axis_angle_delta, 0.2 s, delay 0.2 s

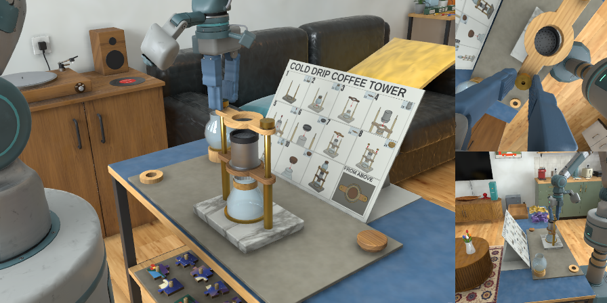R 482 170 260, 0 -1 -100, -94 -34 0, 27. Base. Camera 44 -644 542, 45 80 -39, 86 -50 -4

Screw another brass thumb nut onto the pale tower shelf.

position: 0.3 1.3 -0.1; rotation: 0.01 -0.01 -1.00 57.2; gripper: 2.0
base: 0.0 0.0 0.0
